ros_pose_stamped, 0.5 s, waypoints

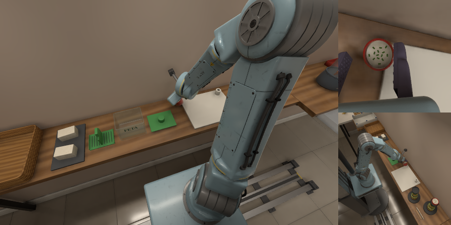R 500 -58 76, 64 -11 -76, 34 -85 40, 58. Base. Camera 12 160 574, 60 -20 -78, -32 -95 0
pose: {position: {x: 0.5000, y: -0.0577, z: 0.0763}, orientation: {x: 0.909, y: 0.236, z: 0.314, w: 0.141}}
gripper: {position: 0.0577}
base: {forward: 0.0000, left: 0.0000, turn_left: 0.000}

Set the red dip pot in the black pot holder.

pose: {position: {x: 0.4984, y: -0.0671, z: 0.0491}, orientation: {x: 0.907, y: 0.237, z: 0.316, w: 0.146}}
